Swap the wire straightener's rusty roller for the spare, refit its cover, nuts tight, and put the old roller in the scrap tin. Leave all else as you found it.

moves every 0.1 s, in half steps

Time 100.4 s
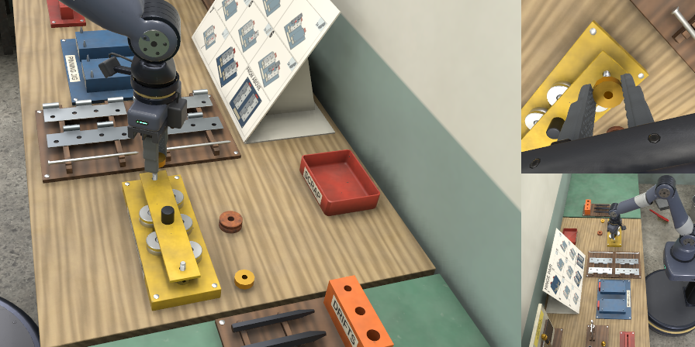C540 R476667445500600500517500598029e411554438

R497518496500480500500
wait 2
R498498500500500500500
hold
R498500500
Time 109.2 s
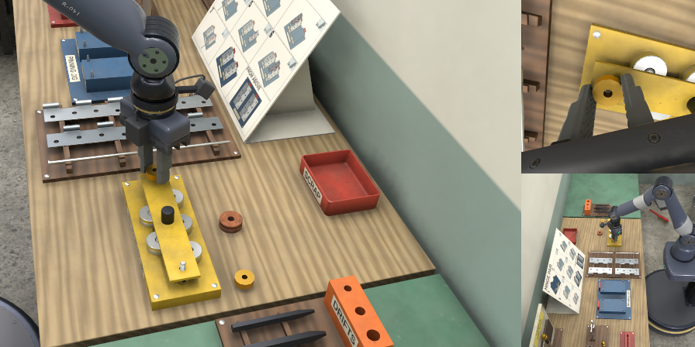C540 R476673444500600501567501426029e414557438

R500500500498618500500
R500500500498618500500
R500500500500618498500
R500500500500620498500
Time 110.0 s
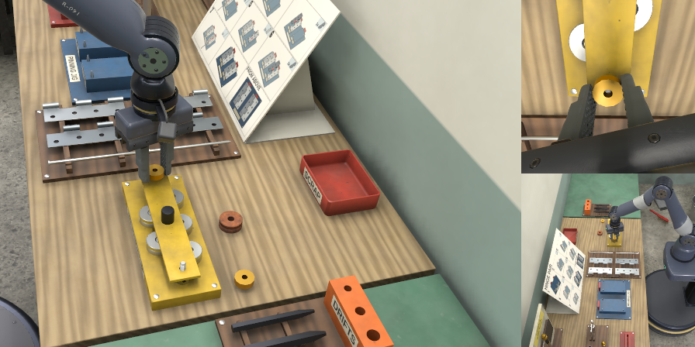C540 R476673445500600500413500451029e414557438

R500500500500618500500
R500500500500616500500
R498500500500618500500
R498500500500620500500
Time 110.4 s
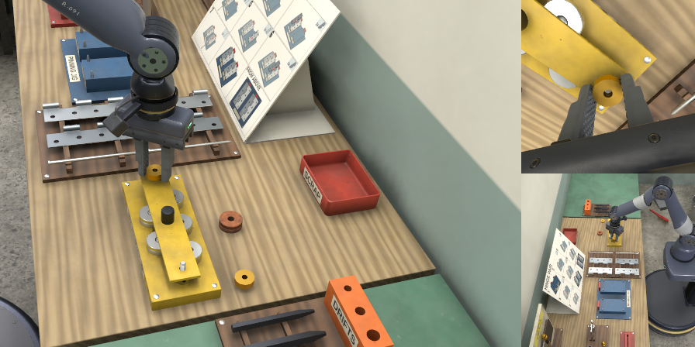C540 R476673445500600500407500538029e414557438

R498500500500618500500
R498500500500618500500
R498500500500610500510
R498500500500568500508
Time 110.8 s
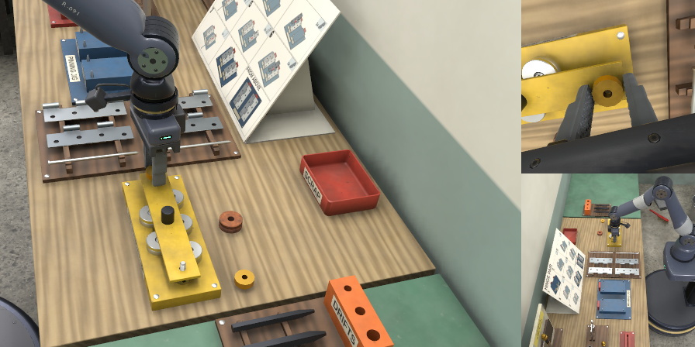C540 R476673445500600500465500594038e414557438

hold
R500498498500502500500
R500498498500492500500
R500498498500450500500
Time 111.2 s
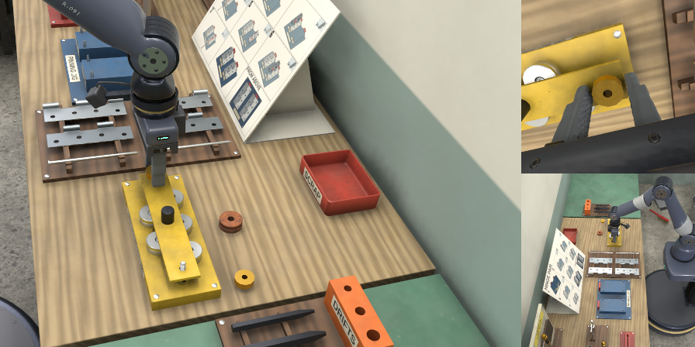C540 R476673445500600500462500592037e414557438

R498498500500406500500
R498500500500386500500
R498500498500382500500
R500498498500384500500
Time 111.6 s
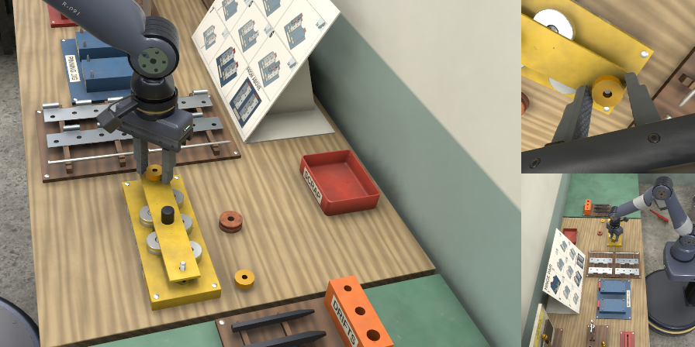C540 R476673445500600500405500532037e414557438

R500498500500382500500
R498498500500382500500
R498500498500382500500
R500500498500380500500
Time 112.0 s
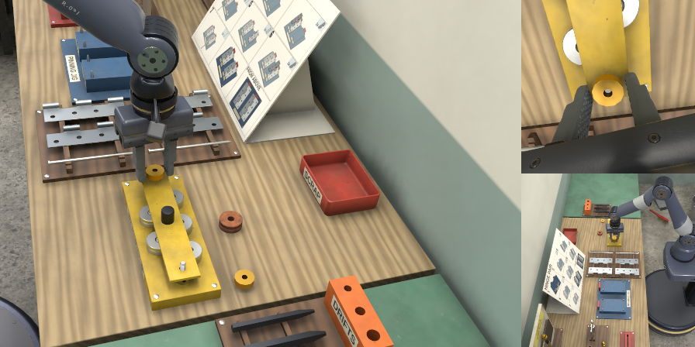C540 R476673445500600500416500445037e414556438

R500500498500380502500
R498498500500384502500
R498498500500382500500
R498498500500384500500
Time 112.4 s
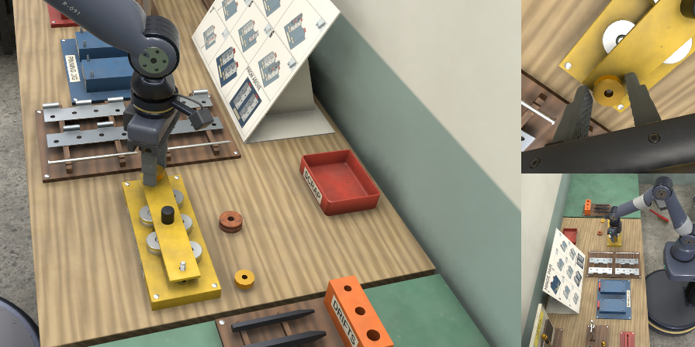C540 R476673445500600500491500400037e414557438

R500500498500382500500
R500500498500382500500
R498498498500384500500
R498498500500382500500
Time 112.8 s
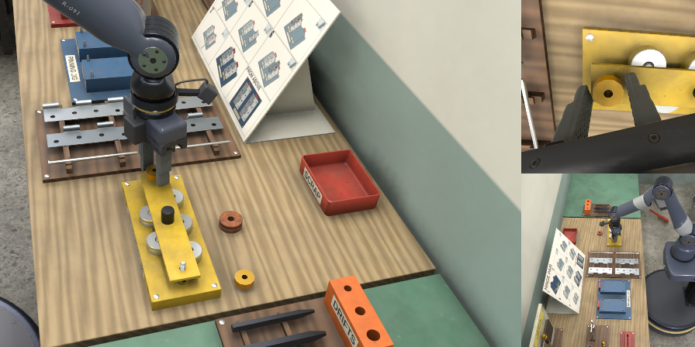C540 R476673445500600500572500430037e414557438

R500498500500380500500
R500500500500380500500
R498500498500384500500
R498500498500384502500
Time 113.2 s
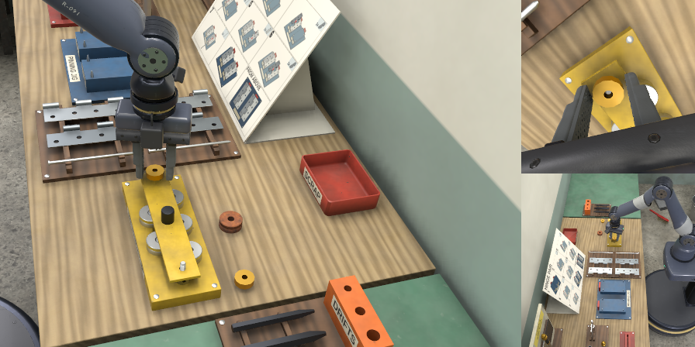C540 R476673445500600500599500513037e414557438

R500498500500382500500
R500498500500382500500
R498498498500382500500
R498500498500384500500
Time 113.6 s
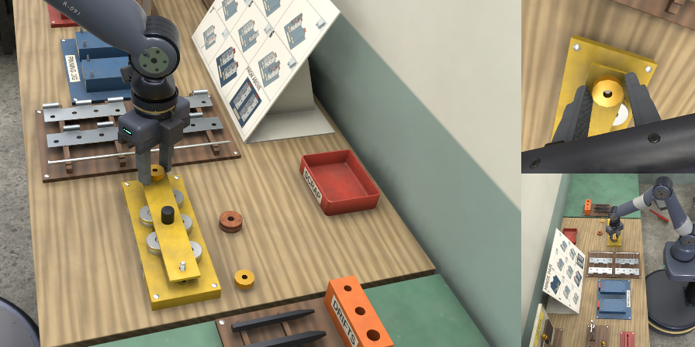C540 R476673445500600500552500586037e414557438

R498500500500390500463
R500498500500430500500
hold
R500498500502496500500
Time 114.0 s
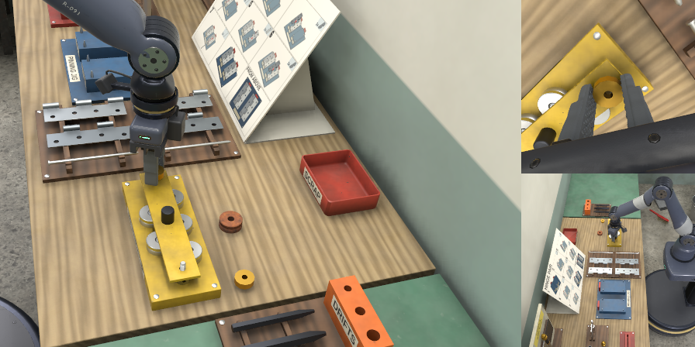C540 R476673445500600500512500599028e414557438

hold
hold
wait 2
R500498500500552500500
R500498500500602500500
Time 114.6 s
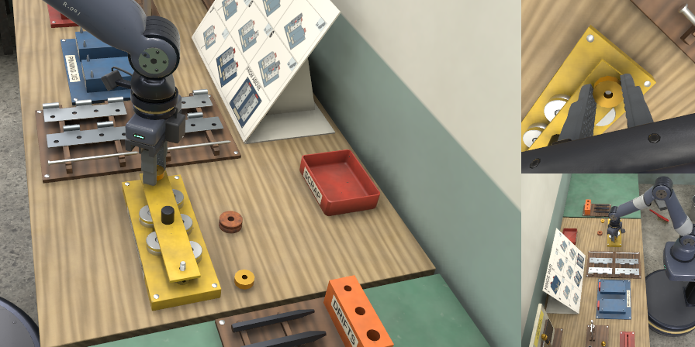C540 R476673445499600500537500593028e414557438

R500498500500616498500
R500498500500618498500
R500498500500618500500
R500498500500616500500
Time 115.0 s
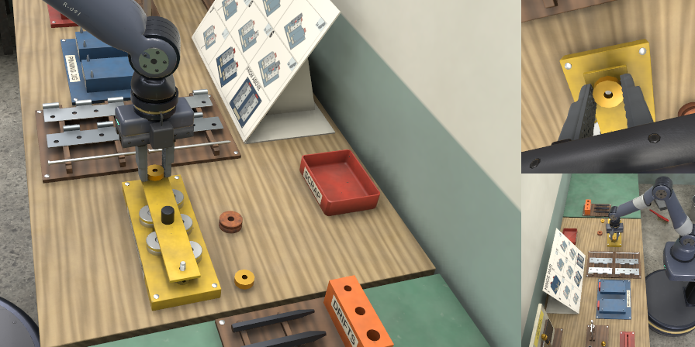C540 R476673445500600500595500530028e414557438

R500498498500620498500
R500498498500620500500
R500498498500618500500
R498498498498618500500
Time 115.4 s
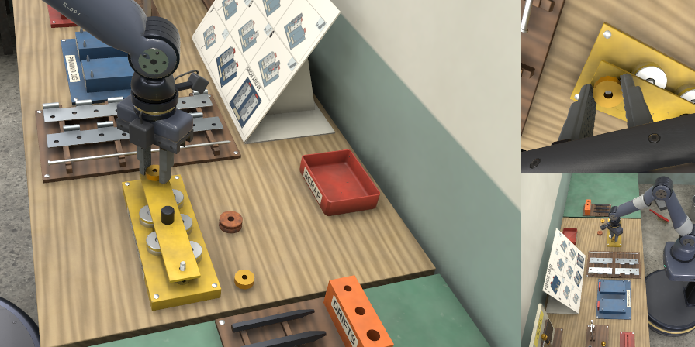C540 R476673445500600500582500443028e414557438

R498498498498618500500
R498498498500616500500
R498498500500620500500
R498498500498618500500
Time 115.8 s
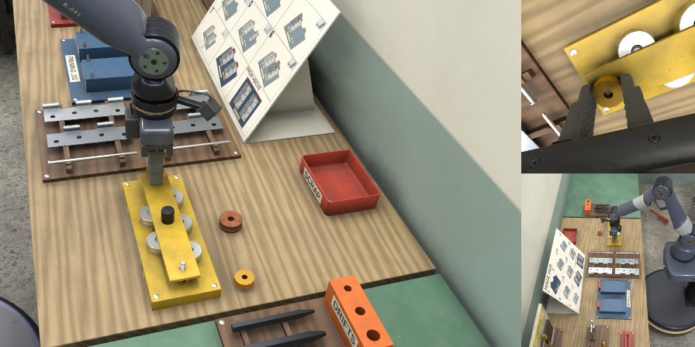C540 R476673445500600500506500400028e414557438

R498498500500618500500
R498498500500616500500
R498498500500620500500
R498498500498620500500
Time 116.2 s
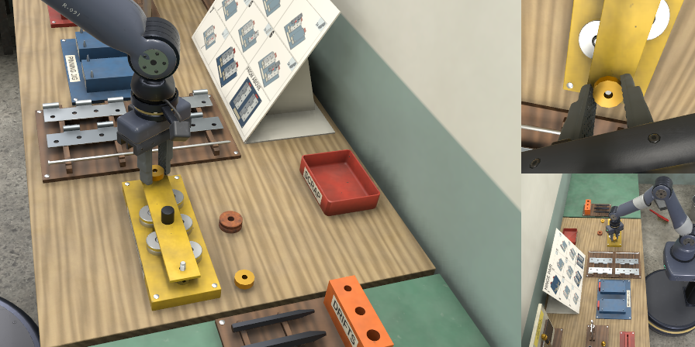C540 R476673444500600501426500433028e414557438

R498498500498620500500
R498498500500618500500
R498498500500618500500
R498498502500618500500
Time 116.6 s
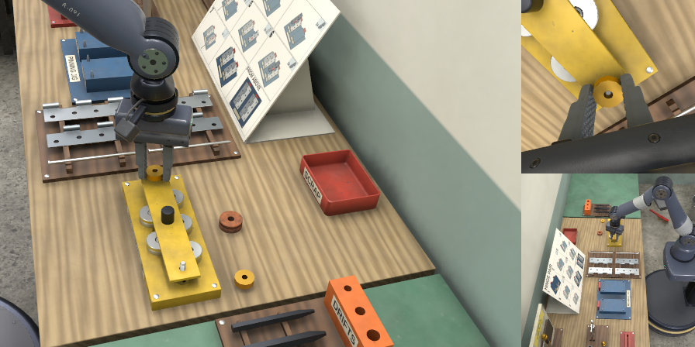C540 R476673444500600500401500516028e414557438

R498498502500618500500
R500498502500620500500
R500498502500618500500
R500498502500608500510
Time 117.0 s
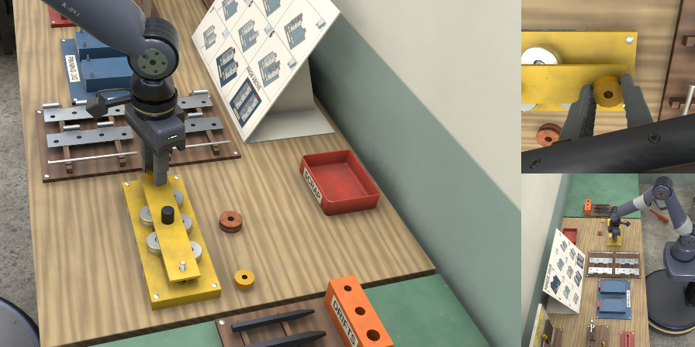C540 R476673444500600500450500587028e414557438

R500498500500566500509
R500498500500526500500
hold
R498500500500492500500
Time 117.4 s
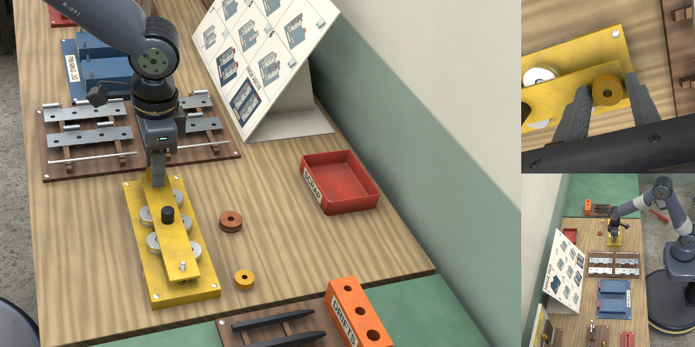C540 R476673445500600500469500595037e414557438

R498500500500448500500
R498498498500404500500
R500498498500386500500
R500498498500382500500
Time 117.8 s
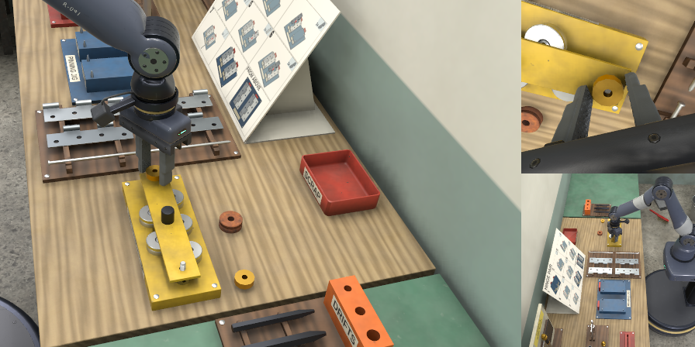C540 R476673445500600500415500552037e414557438

R498500500500380500500
R498500500500382500500
R498498498500382500500
R500498498500384500500
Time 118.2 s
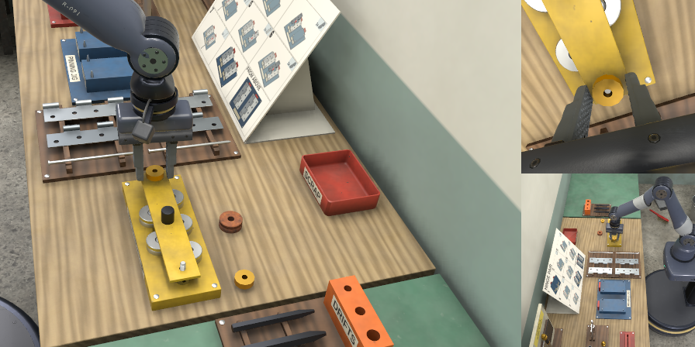C540 R476673445500600500406500465037e414557438

R500500500500382500500
R500500500500382502500
R498498498500382502500
R498498498500384500500
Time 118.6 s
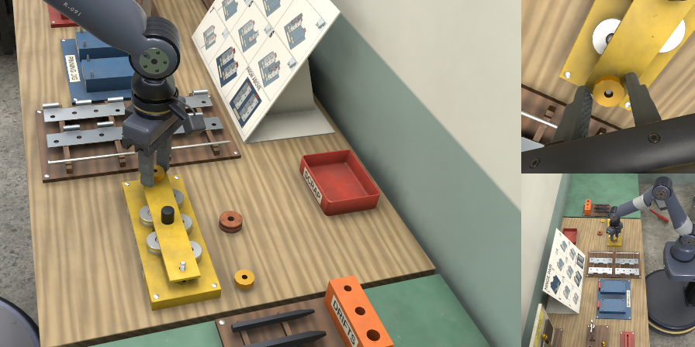C540 R476673445500600500469500405037e414557438

R498498500500384500500
R498500500500384500500
R500500498500382500500
R500498498500382500500
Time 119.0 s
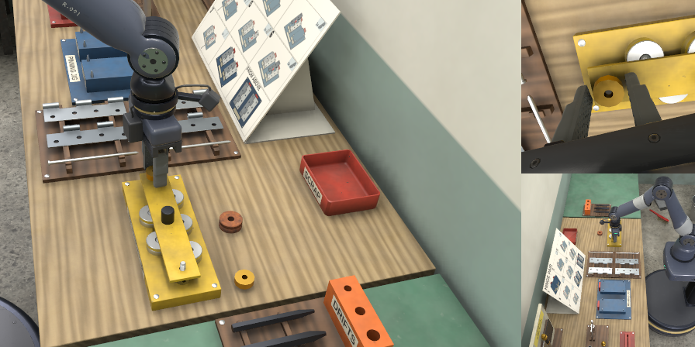C540 R476673445500600500555500416037e414557438

R500498500500382500500
R498498500500380500500
R498500498500382502500
R498500498500382502500
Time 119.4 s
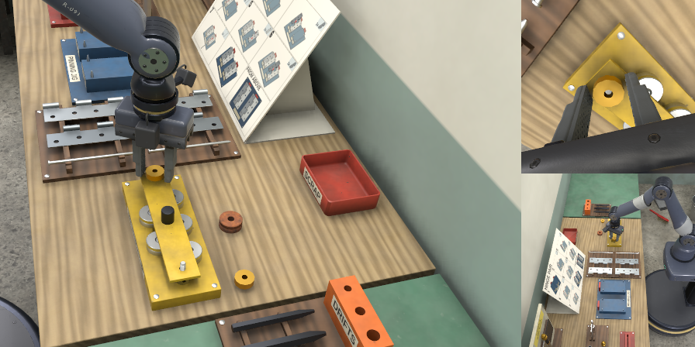C540 R476673445499600500600501491037e414557438

R500500500500384500500
R500498500500380498500
R498498500500382500500
R498498498500384500500
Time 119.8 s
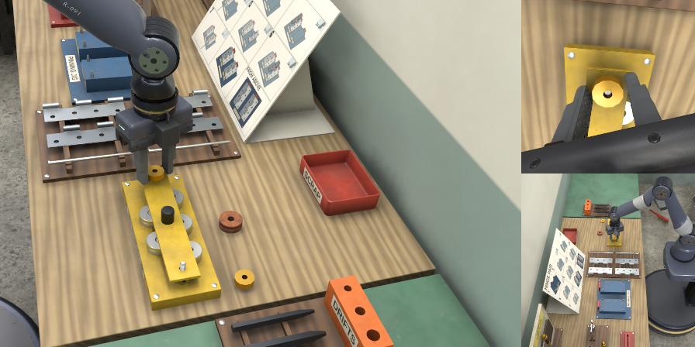C540 R476673445500600500569500572037e414557438

R500500498502382500500
R498498498500390500463
R498498500500432500500
R498498500500476500500
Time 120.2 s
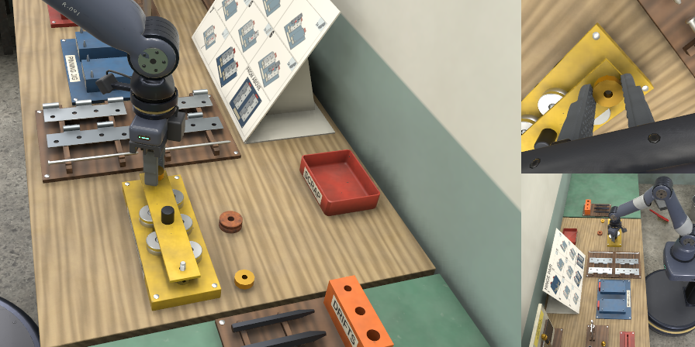C540 R476673445500600500512500599029e414557438

R500500500
hold
hold
R500500500500550500500
R500500500500600500500
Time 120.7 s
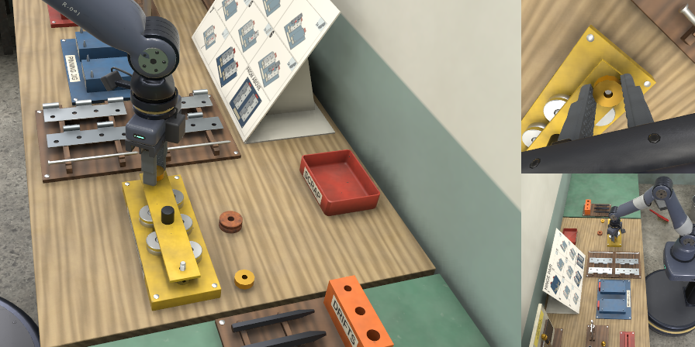C540 R476673445500600500537500593029e414557438

R500500500500616500500
R500500500500618500500
R500500500500620500500
R500500500500618500500
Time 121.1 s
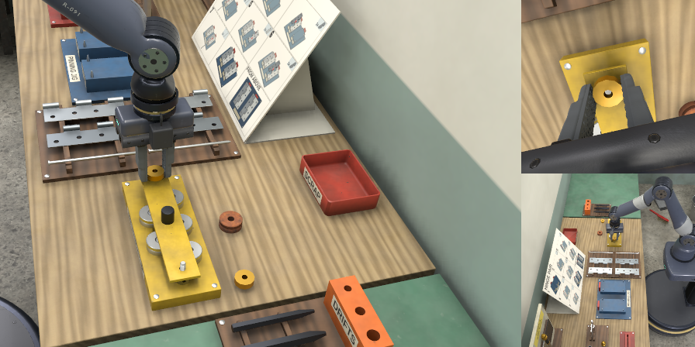C540 R476673445500600500596500528029e414557438

R500500500500616500500
R500500500500616500500
R500500500500618500500
R498500500500618500500
